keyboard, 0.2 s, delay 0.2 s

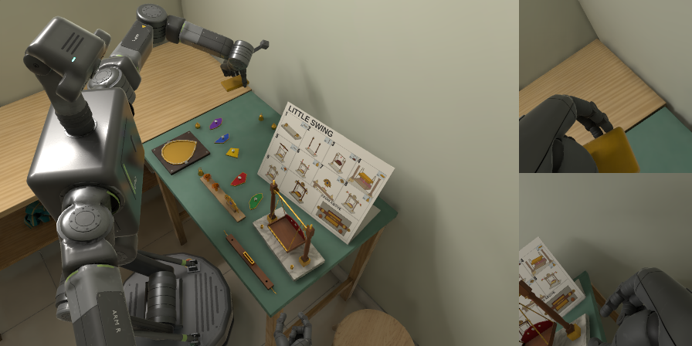R 83 962 321, -1 31 95, 100 -2 2, 15, tips 15 26 124, 15 68 125, 7 44 74, -10 40 66, -22 39 60. L -76 904 1211, 14 98 12, 53 3 -85, 54, tips 15 -11 125, 24 -79 125, 7 -80 125, -10 -43 56, -22 -42 51. Base. Camera 1110, 0 77 63, 100 0 0

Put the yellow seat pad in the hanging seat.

L> a7 r27 s38 i2 e5 x15
